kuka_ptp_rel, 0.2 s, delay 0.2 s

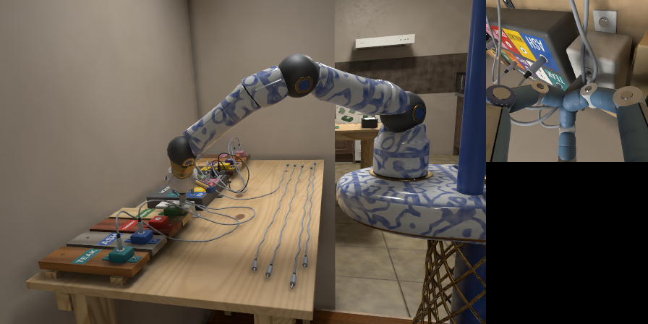R joints -39 65 -30 68 -29 51 -6, 689 65 76, 37 -66 -65, 69 66 -29, 0, tips 0 -10 133, 4 2 129, -8 5 134. Torso joints 579. Base. Camera 248 988 395, 25 -94 -23, -97 -24 -6

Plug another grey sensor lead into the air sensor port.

PTP_REL {A1 -0.03, A2 0.90, A3 -0.10, A4 -0.44, A5 -0.06, A6 -0.38, A7 0.66}
GRIP(0.0)
